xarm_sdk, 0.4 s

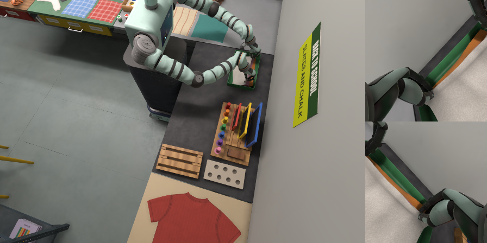R 629 -16 59, -1 0 -100, 100 1 -1, 0, tips 13 33 103, 19 44 105, 4 45 104. L 633 176 53, 0 -1 -100, -100 0 0, 0, tips 13 -34 103, 18 -45 104, 4 -46 103. Base. Camera 467 -766 1049, -16 32 -93, 96 29 -6
right.set_servo_cartesian([628.9, -16.1, 59.3, -179.5, -0.2, 90.3])
right.set_gripper_position(0)
right.move_thumb(12.8, 33.5, 103.5)
right.move_index(18.7, 44.3, 105.3)
right.move_middle(3.6, 44.6, 103.9)
left.set_servo_cartesian([632.6, 176.1, 53.4, 179.7, -0.3, -89.7])
left.set_gripper_position(0)
left.move_thumb(13.4, -34.0, 102.8)
left.move_index(18.0, -44.7, 104.5)
left.move_middle(3.9, -46.3, 103.2)
base.move(0.0, 0.0, 0.0)

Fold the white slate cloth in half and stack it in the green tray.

right.set_servo_cartesian([642.2, -16.6, 47.4, -179.7, -0.2, 90.3])
right.move_thumb(14.1, 43.5, 99.4)
right.move_index(17.3, 36.5, 101.9)
right.move_middle(3.7, 42.7, 103.0)
left.set_servo_cartesian([647.4, 176.1, 41.1, 180.0, -0.3, -89.7])
left.move_thumb(14.3, -41.9, 99.9)
left.move_index(17.4, -37.9, 101.6)
left.move_middle(3.9, -46.2, 103.2)
